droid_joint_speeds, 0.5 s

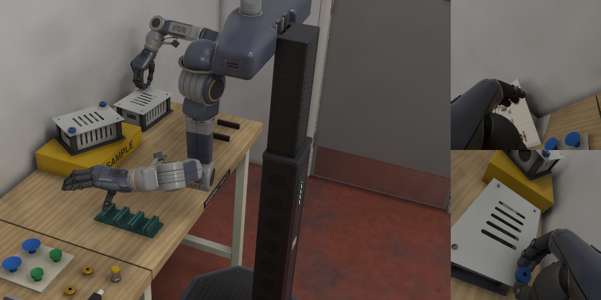R joints 44 63 -59 42 87 -86 -87, 569 -325 954, -1 0 -100, 24 97 0, 21, tips 15 30 124, 24 65 125, 6 66 125, -10 42 56, -22 42 51. L joints 73 4 25 116 72 -87 -59, 262 518 1077, 61 21 -77, -72 -26 -64, 96, tips 15 12 123, 21 -106 124, 4 -106 125, -13 -107 122, -28 -104 102. Torso joints 680. Base. Camera -513 1530 2009, 31 -79 -54, -92 -39 4

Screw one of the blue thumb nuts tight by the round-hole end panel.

[-0.25, 0.16, 0.01, -0.47, 0.05, -0.25, -0.57, 0.79, 0.000, 0.000, 0.000, 0.000, 0.000, 0.000, 0.000, 0.000, 0.000, 0.000, 0.000, 0.000, 0.000, 0.000, 0.000, 0.00, 0.00, 0.00, 0.00, 0.00, 0.00, 0.00, 0.00, 0.000, 0.000, 0.000, 0.000, 0.000, 0.000, 0.000, 0.000, 0.000, 0.000, 0.000, 0.000, 0.000, 0.000, 0.000, 0.000, 0.000, 0.000, 0.000]
